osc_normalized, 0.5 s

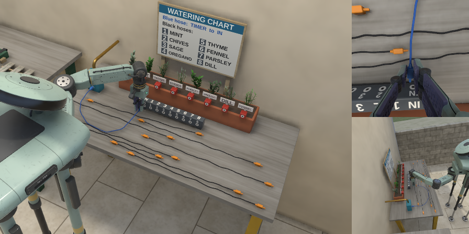R 766 33 64, -1 0 -100, -7 100 0, 13. Base. Camera -378 -838 1320, 64 36 -67, 54 -84 6

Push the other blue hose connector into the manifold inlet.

[0.063, 0.012, -0.059, 0.003, -0.001, 0.074, 1.00, 0.000, 0.000, 0.000]
